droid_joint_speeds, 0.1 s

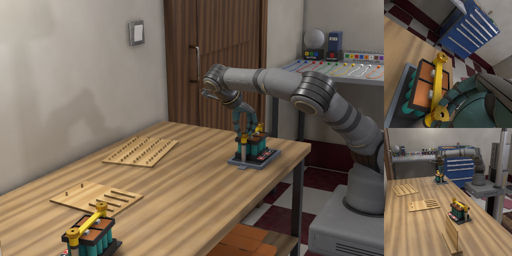R joints 121 -47 102 85 10 91 100, 453 -32 105, 0 0 -100, -48 -88 0, 19, tips 14 24 104, 20 56 105, 5 55 105. Torso joints 424. Base. Camera -134 1259 573, 49 -82 -30, -86 -51 -3

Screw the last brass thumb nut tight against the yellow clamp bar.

[0.14, -0.12, -0.03, -0.15, 0.17, 0.22, 0.29, 0.95, 0.000, 0.000, 0.000, 0.000, 0.000, 0.000, 0.000, 0.000, 0.000, 0.000, 0.000, 0.000, 0.00]
